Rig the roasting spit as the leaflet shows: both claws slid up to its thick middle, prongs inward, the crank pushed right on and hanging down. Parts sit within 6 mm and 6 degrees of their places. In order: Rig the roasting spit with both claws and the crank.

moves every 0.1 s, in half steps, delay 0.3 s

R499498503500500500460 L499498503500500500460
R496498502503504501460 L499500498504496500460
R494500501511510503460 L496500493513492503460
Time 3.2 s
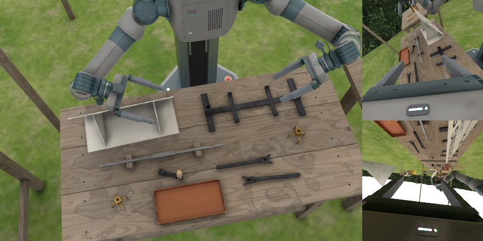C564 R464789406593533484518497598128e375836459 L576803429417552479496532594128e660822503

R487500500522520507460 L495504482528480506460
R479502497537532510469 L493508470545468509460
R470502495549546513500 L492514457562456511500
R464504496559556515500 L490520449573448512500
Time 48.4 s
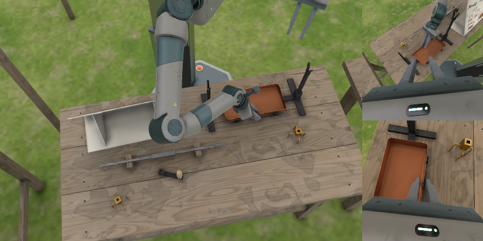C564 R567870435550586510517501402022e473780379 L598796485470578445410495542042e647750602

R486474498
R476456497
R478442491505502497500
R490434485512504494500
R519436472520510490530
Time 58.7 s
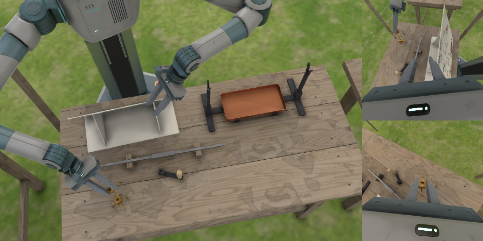C564 R418834339554581478425534443023e305762388 L456805404447581475454498589042e550755479

L514644452514528439500
L518642469518528435500
L520624483517524437500
L519604493516518447500
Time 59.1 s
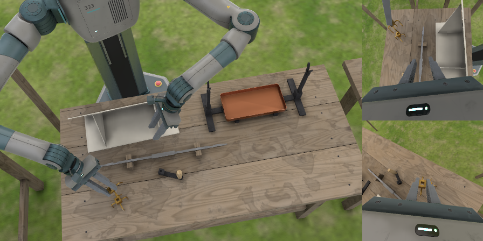C564 R418834339554581478425534443023e305763388 L457826390463592485469502595042e536758462

L515570499510510463500
L508544503506504477500
hold
L502508504
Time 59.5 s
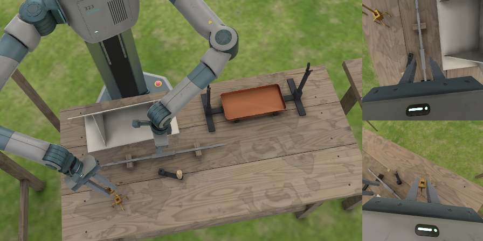C564 R418834339554581478425534443023e305763388 L459846386493600498482500598042e519759449

hold
hold
hold
L504506503
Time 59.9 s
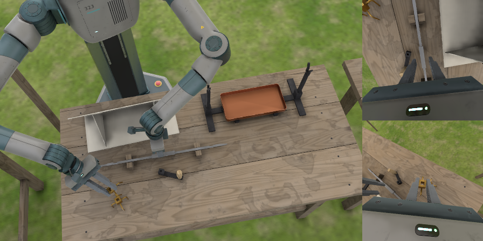C564 R418834339554581478425534443023e305763388 L460850387500600500483500599042e516760447

L508516503
L513536504
L513552504
L509566504
L506570504
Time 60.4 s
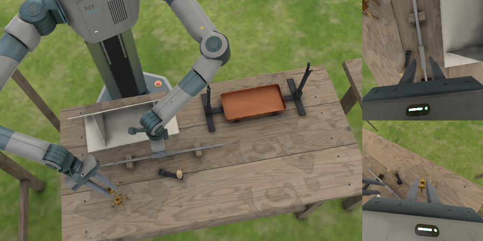C564 R418834339554581478425534443023e305763388 L461853386500600500483500599042e516762447

L504562503
L502552504
L501536502
L499522503
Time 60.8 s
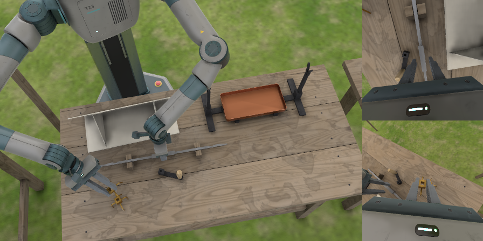C564 R418834339554581478425534443023e305763388 L462864387500600500483500599042e515768448

L499510503
hold
hold
hold
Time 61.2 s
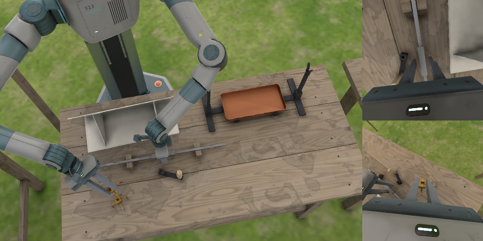C564 R418834339554581478425534443023e305763388 L462869386500600500483500599042e514772448

L502498504500500500460
L501498502500500500460
L501498502500500500475
hold
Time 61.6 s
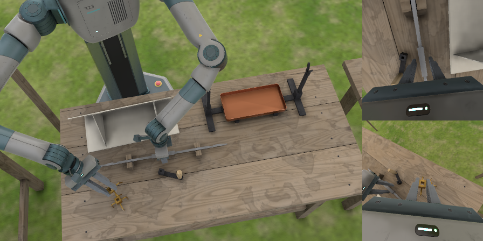C564 R418834339554581478425534443023e305763388 L462869387500600500483500599025e514772448

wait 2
L501488502
L501474502
L504446500496500500500
L509418500491496500500
L522388495483492497500e540424513
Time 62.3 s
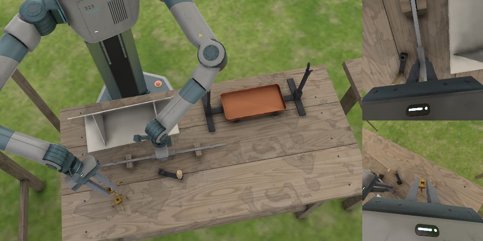C564 R418834339554581478425534443023e305763388 L462868387500600500483500599018e514771448

L538370492475488495500
L561356487467482492500
R500496504500502500500 L579352487461478489500
R499492503505508497500 L593350489457476486500
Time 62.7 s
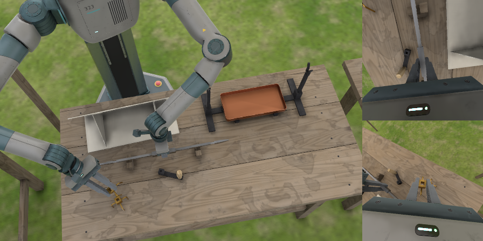C564 R418834339554581478425534443023e305762388 L465854385502600493480508598018e521761450

R496484505515516495500 L599350492454476485500
R494472505529530487500 L598356499456476484500
R490460507543544483500 L594364504458476483500
R490448507555554476500 L578384507466480486500
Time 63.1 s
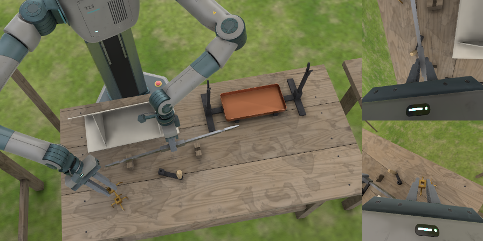C564 R418833339554581478424536446023e304762388 L479830383511595471469531590018e533746459

R489440510562560473500 L560408508473484487500e529456539
R491436509566562471500 L535442507483492493500e517472525
R492434511569562472500 L518468504491496496500e505484509
R495432512569558472500 Le501496502
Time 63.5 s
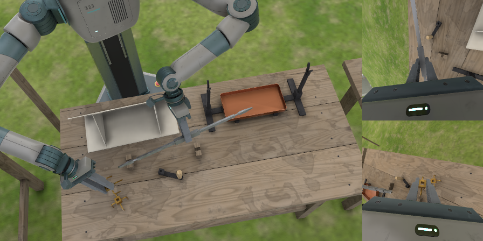C564 R416827340558580485419555480023e302761389 L492811383523586454462552577018e541736468

R497432513566554471500
R501434515564550472500
R506438517561546474500
R521446523552538478500
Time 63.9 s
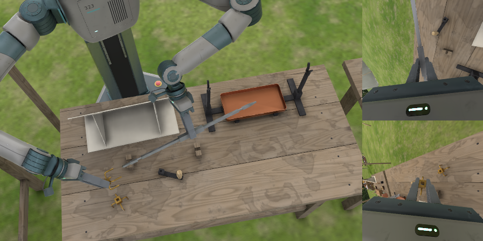C564 R415816341567574494431565530023e298759391 L494808383525583451462555574018e542734470

R534458527541528484500
R545472531528518488500
R549482531
R545490526e527494482
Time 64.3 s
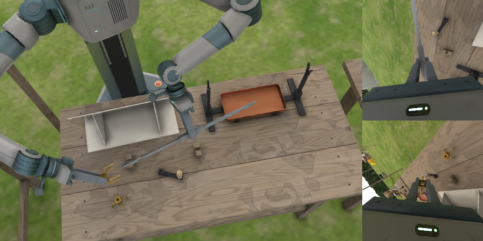C564 R417808344575566499450558564023e296759393 L494808383525583451462555574018e542734470

R533494521e520498487
R519496515e517494489
Re509502495
hold
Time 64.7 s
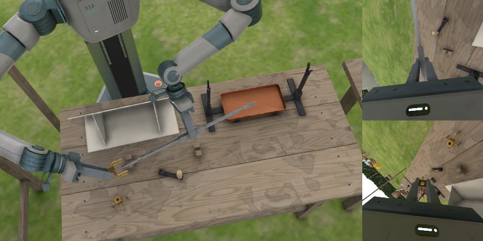C564 R424806348577564500454555569023e298758391 L495808383525584451462555574018e542734470

hold
hold
hold
R502496504
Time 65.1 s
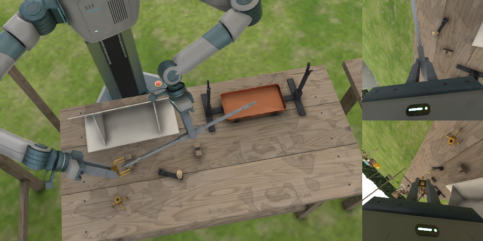C564 R425806348577564500454555569023e299758391 L494808383525584451462555574018e542734470

L503494505
hold
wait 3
R503498505
R509498509502502499500
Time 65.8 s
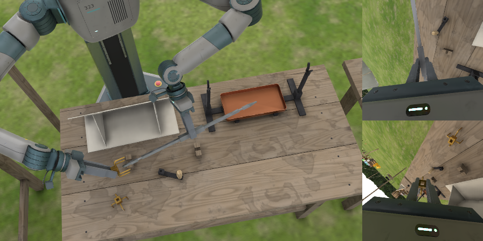C564 R425806348577564500454555569023e299758391 L495808383525584451462555574018e542734470

R516498514
R525496519
R533496521
R536494522
R536492522
R532492519
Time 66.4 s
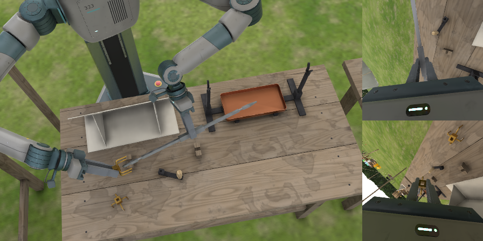C564 R428806350577563500455555570023e301758390 L495808383525584451462555574018e542734470

R532492519
R531494520
R531496520503500496500
R531498520504502491500
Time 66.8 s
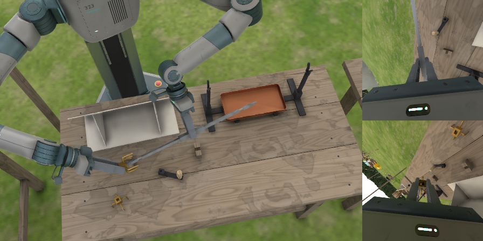C564 R433806353577564500455555570023e304758388 L495808383525583451462555574018e542734470

R532500519505504488500
R539498523505504488500e518508491 L500496504499500498500
R545498526504502491500
R555498533
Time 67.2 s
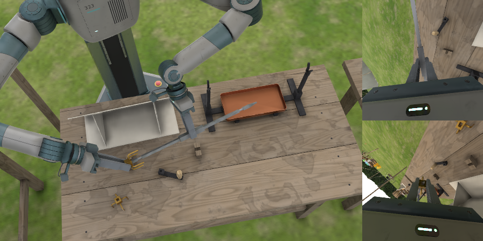C564 R438806355579562501456555571023e306760387 L495808383525584451461555574018e542734470

R561498536502500495500
R573500541502500495500
R583500548503502492500
R597500554
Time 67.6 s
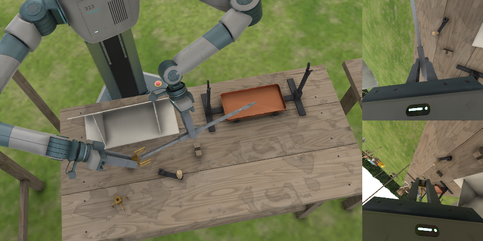C564 R446806359581558501460555573023e311760384 L495808384525583451461555574018e542734470

R607498560
R610498561501500497500
R606496558e604500474
R588496549e585504481
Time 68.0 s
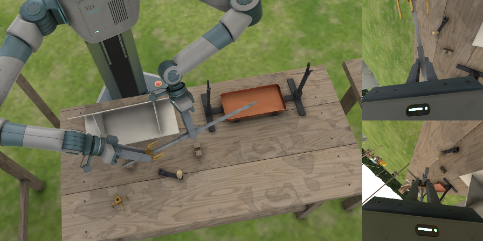C564 R459807366583555501462555574023e321761380 L495808384525583451462555574018e542734470

R567496540
R543498527
R525496519
R513496512
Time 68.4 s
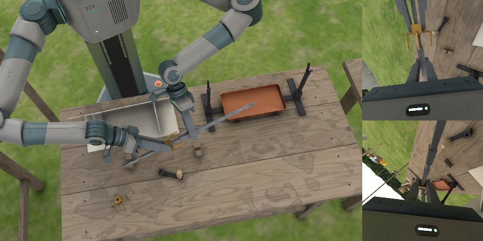C564 R476807374584555502462555574023e335761377 L495808384525583451462555574018e542734470

hold
hold
hold
R501496506500500500519
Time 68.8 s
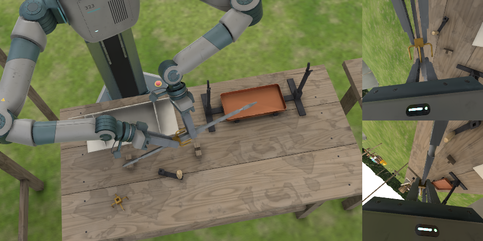C564 R480807377584555501462555574023e339762376 L495808384525583451462555574018e542734470

hold
hold
hold
hold
hold
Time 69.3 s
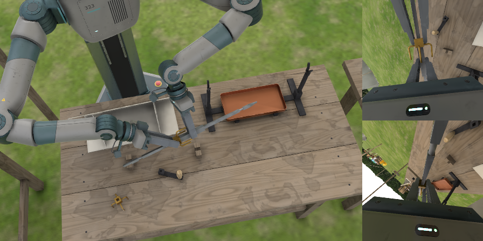C564 R480807377583555501462555575023e339762376 L495808384525583451462555574018e542734470

hold
hold
hold
hold
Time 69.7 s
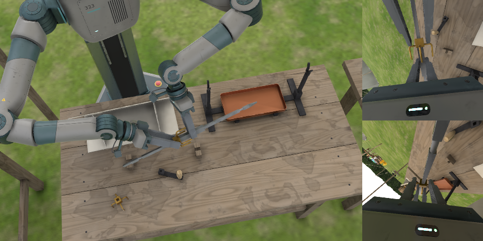C564 R480807377584555501462555574042e339762376 L495808384525583451462555574018e542734470

R497496504
R490492503
R481486503
R461474502498502501500
R441462499497504504500
R413450493494508510500
R391444484491514518510e421442516
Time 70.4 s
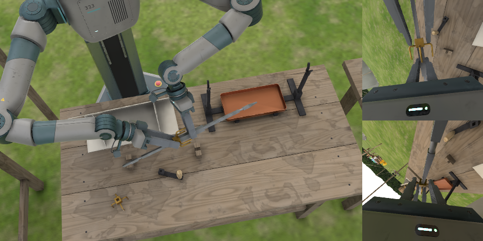C564 R479806377584555501462555574042e336761377 L495808384525583451462555574018e542734470

R370446470490520525500e415430519
R358454456490524530500e413428527 Le500500500
R351474441493522530500
R349494429499520530500
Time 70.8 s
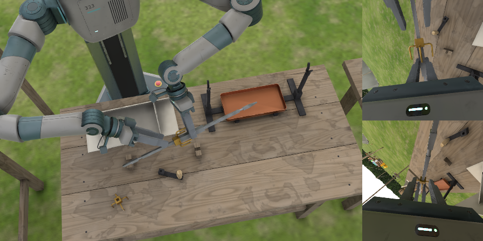C564 R465798375580560495463556575052e324753379 L495808384525583451462555574018e542734470

R355520419508516525500
R364542414514514520500
R378566414521508514500e447516527 L499492503503506501500e500502500
R389584415526504511500 L499488503505516502500e508494512
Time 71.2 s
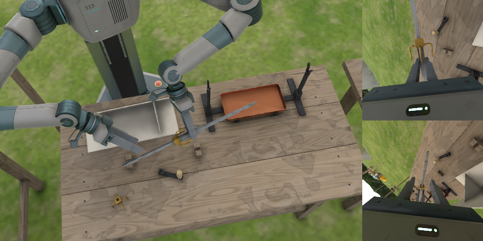C564 R441794365568571484464552577052e309746385 L495808384525583451462555574018e542734470

R405600418531498509500 L500482504512532505500
R417614421534496505500 L501478506517546507500
R432622429537492501500 L502474508524558508500
R444628434540488500500 L503470510530564505500
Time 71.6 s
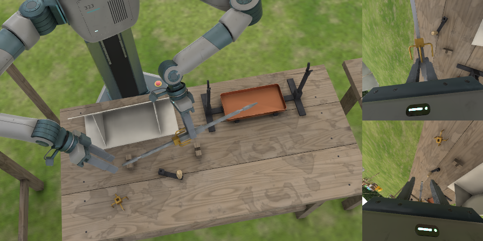C564 R421805351562578490464539584052e300750389 L495808383522585452465553577018e543733472

R459628447539486498500 L505470513530566502500
R475624456538486496500 L507470514530564501500
R490614471534486496500 L509472518530566498500
R503602483528488497500 L512472523530568493500
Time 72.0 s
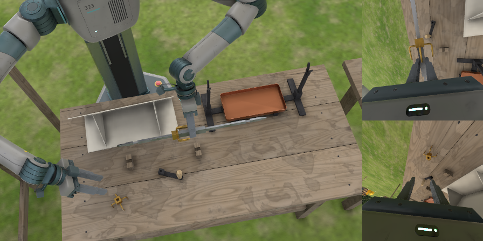C564 R410825338560579511459520589052e307761386 L495805384505592460492540591018e546730476

R509578495520490499500 L516472528530572489500
R513552503512494501500 L518474531531574486500
R510526506 L520480535529574483500
R505510506 L521486537528574479500
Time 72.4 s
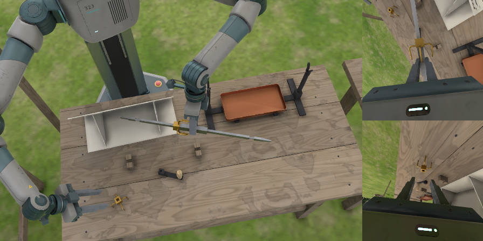C564 R408844333561573531452503588052e324773382 L496801387494597478528523593018e545729474

R503502505500500500500 L524490537526574476500e466486464
L525494536524574472500e464482465
L524498535520574469500e469484471
L526502534518574469500e475486477
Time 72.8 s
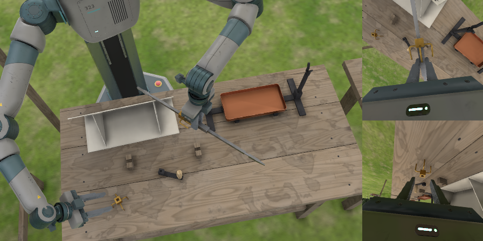C564 R410849333560572535450500587052e328776381 L500799392498600496566504575018e540728470

L524504533514576466500e480486483
R500496504 L523506531511576465500e483482489
L521508528509574464500
L519508524504574464500
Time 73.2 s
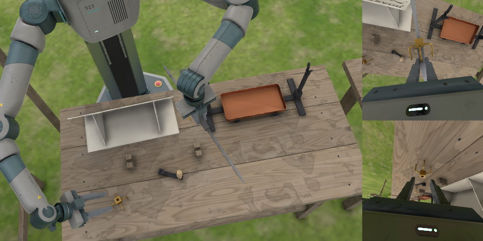C564 R410850333560572535450500587052e328776381 L504799397515599505590484540018e537725467

L518510522501574463500
L516510519497576463500
L515508517493572465500
L512508514491566469500
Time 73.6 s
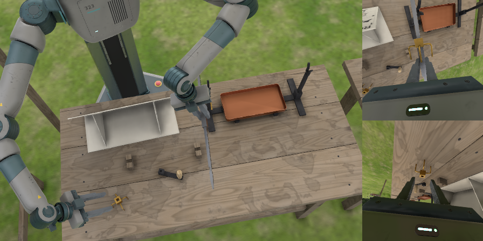C564 R410850333560572535450500587052e328776381 L507801400536593498593464499018e536722467

L506506512492554475500
L504504512493540481500
L502500508496526488500
hold
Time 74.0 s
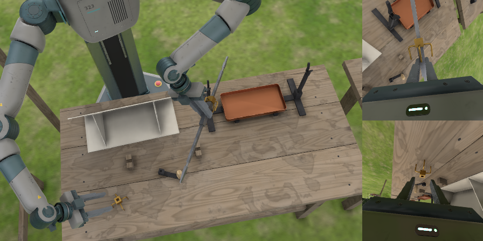C564 R410849333560572535450500587052e328776381 L510804402548584476577446465018e539721471

hold
hold
hold
hold
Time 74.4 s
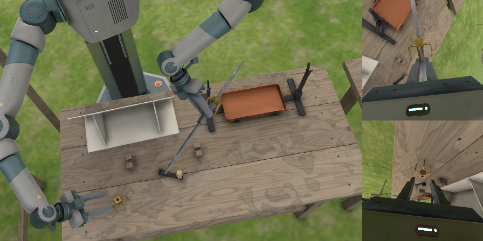C564 R410850333560572535450500587052e328776381 L510805403549581467567441455018e541721473

hold
R498496505
L500494504499500498500
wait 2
R502498504
R507504505
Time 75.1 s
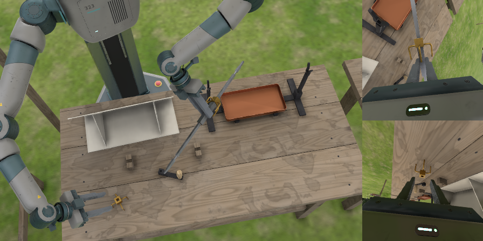C564 R410849333560572535450500587052e328776381 L510805403549580467567441455018e541721473

R516516510
R529532517
R540546525e532524502
R543550527e538524499
R540546527e534524501
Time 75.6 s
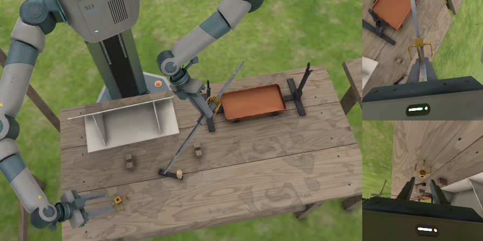C564 R411851334560572535450500587052e329777381 L510805403550580467567440455018e541721473

R531534520
R520522517
hold
hold
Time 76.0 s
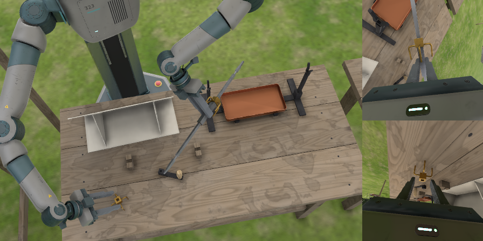C564 R418859337560572535450500587052e333781381 L510805403550580467567440455018e541720473

hold
hold
R501496502498500501460
R501496502498500501460
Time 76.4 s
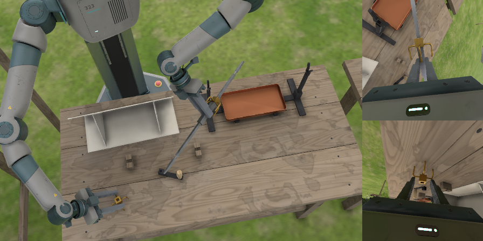C564 R419861339560572535450500587052e334782382 L510805403550580467567440455018e541720473

R499498503500500500460
R500498504
hold
R500498504
hold
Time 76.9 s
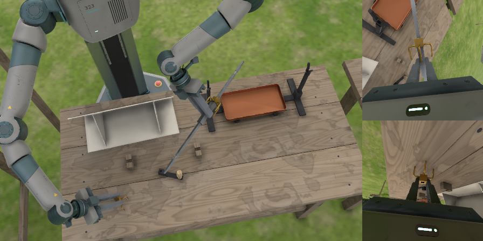C564 R419861338560572535450500587023e334782381 L510805403550580467567440455018e541721473

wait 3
R500488504
R502476504500502500500
R504456500502510504500
R510438497504520507500
R518428495511536512500
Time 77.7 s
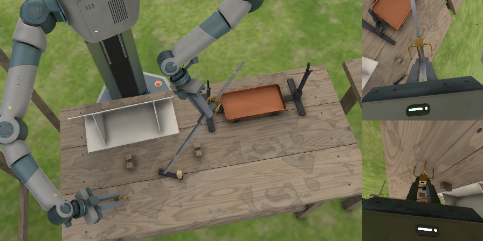C564 R419861339560572535450500587023e333781381 L510805403550580467567440455018e541721473

R529424492517550516500
R540428486525562519500
R547432483532568519500 L499496503
R554434482538570517500
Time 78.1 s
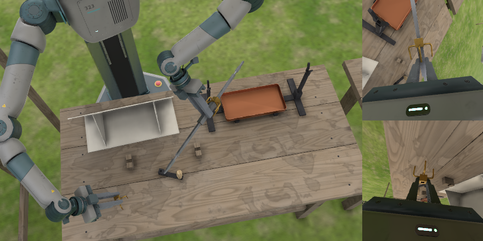C564 R421852338561574530462495592023e328774381 L510805403550580467567440455018e541720473

R556436483543572514500e532450484
R557436484547570512500e537454485
R555436485550568510500
R555436485555566510500
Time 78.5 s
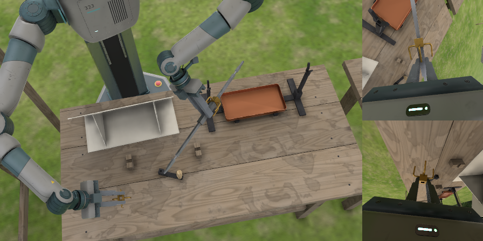C564 R429842334562576520499475597023e329766379 L510805403550580467567440455018e540721473

R555436485558564508500
R555436485563562508500
R554434488564558508500
R553432489567556508500
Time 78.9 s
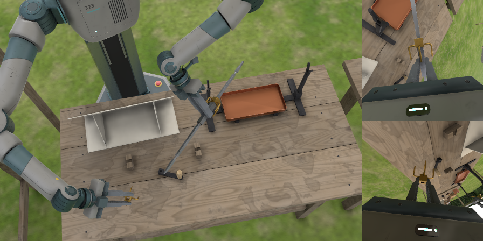C564 R438832332564575518535450579023e335759377 L510805403550580467567440455018e540720473

R553430489570554509500
R552428492574554509500
R551428494577552510500
R550430501578550512500
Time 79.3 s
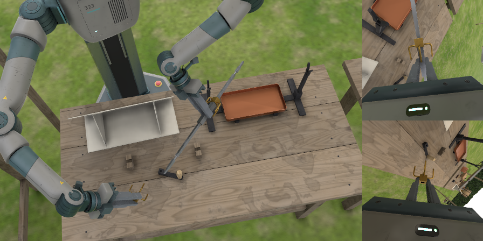C564 R447822329567570523559430541023e345756375 L510805403550580467567440455018e540720473

R552432509576546513500
R551442526567538513500
R549454538556532509500
R543470550538522508500
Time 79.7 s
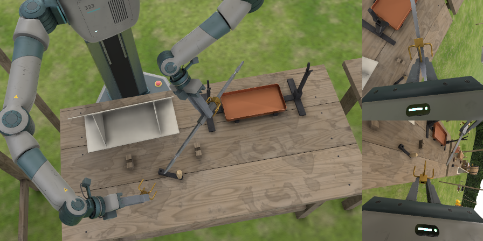C564 R455811327571563532568427491023e358754375 L510805403550580467567440455018e540720473

R540482556524512503500
R530490550
R523494540504502500500
R513494525
